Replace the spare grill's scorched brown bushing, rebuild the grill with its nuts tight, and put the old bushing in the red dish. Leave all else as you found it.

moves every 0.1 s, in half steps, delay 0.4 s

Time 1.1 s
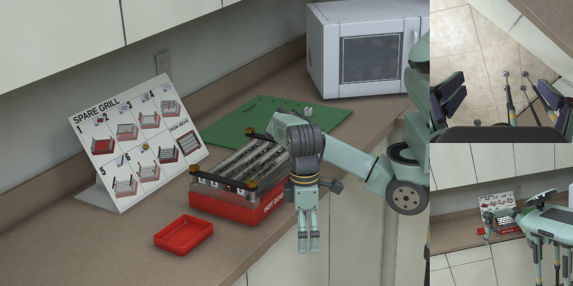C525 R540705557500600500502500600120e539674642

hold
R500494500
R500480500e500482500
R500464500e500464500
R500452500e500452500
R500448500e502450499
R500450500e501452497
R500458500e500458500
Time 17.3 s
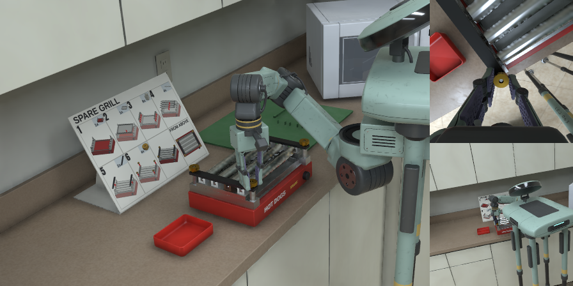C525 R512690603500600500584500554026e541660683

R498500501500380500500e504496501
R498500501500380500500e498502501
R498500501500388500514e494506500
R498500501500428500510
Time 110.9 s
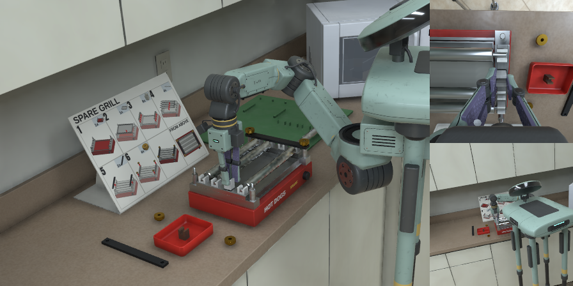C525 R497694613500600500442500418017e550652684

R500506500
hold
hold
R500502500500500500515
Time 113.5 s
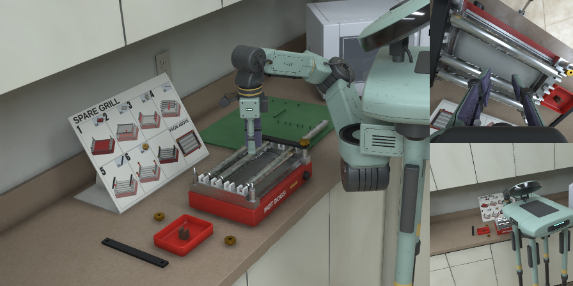C525 R518684647500600499493499400038e587658695

R562500604502456499500e600494464
R562500604502456499500e588490459
R562504604501454497500e578486456
R559510601502454499500e562496465
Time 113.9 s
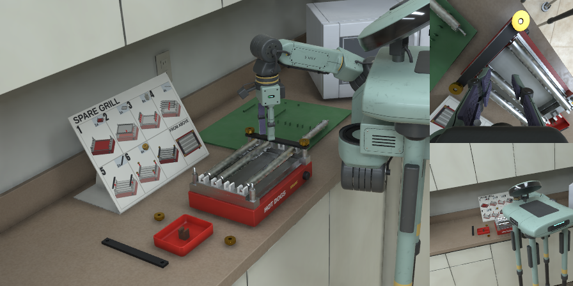C525 R533684671499600499529500404038e611659691

R559518601502456499500e552506473
R559526601502456499500e545508475
R559532601502454499500e539508477
R556538596502460499500e533506479
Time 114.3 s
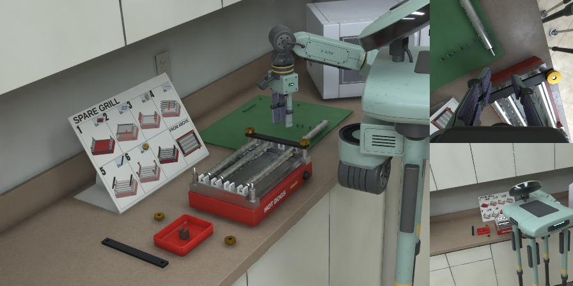C525 R544685689500600499554499416038e628658683

R554544590502468499500e524514488
R545554576502480499500
R533566557502490499500
R517566534
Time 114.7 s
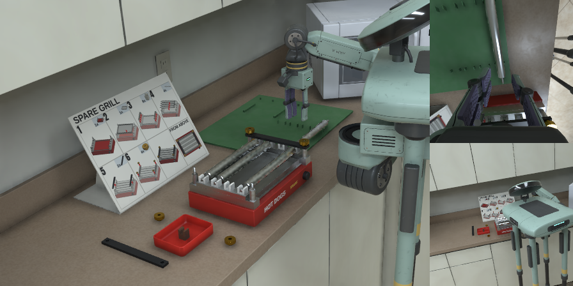C525 R556691709500600499577500436038e636660679

R505552515e510516499
R501532504e506496494
hold
R500504500
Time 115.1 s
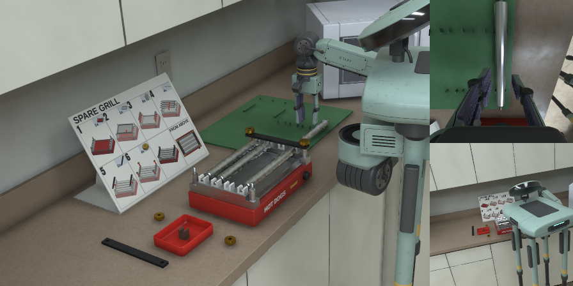C525 R564704722500600499582500443038e640667679

hold
hold
R497506499
R497516499
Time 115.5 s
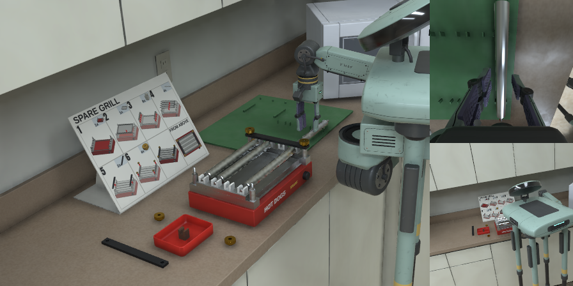C525 R564708722500600500582500443038e640666678

R499526498
R502530499
R500528500
R500524500
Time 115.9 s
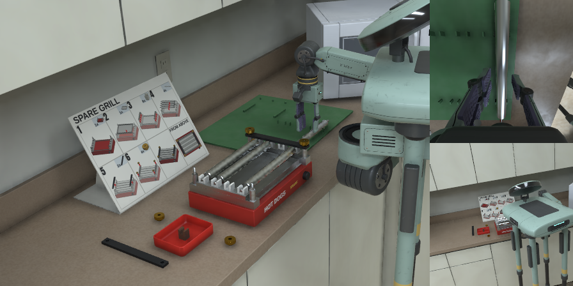C525 R564709722500600500582500443038e641667678

hold
hold
R500500500
R500500500500500500462
